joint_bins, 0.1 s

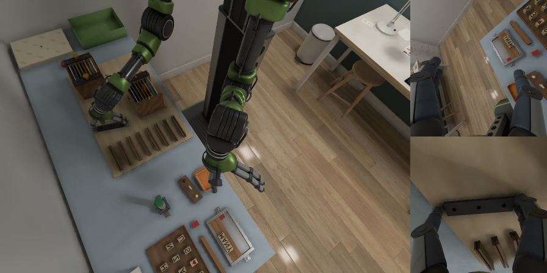R joints -26 18 61 -34 -53 -121, 580 -29 22, 0 0 -100, -95 31 0, 126, tips 0 -75 145, 12 74 146, -12 73 146. L joints 38 0 133 0 -110 91, 335 535 319, -18 68 -71, 67 -45 -59, 126, tips 0 75 145, 12 -74 147, -12 -74 147. Torso joints 751. Base. Camera 521 545 917, -30 -30 -91, -83 55 9

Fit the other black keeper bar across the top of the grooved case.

128 128 128 128 128 128 241 128 129 128 128 126 128 128 127 128 128 128 128 128 128 128 255 128 128 128 128 128 128 128 128 128 128 128 128 128
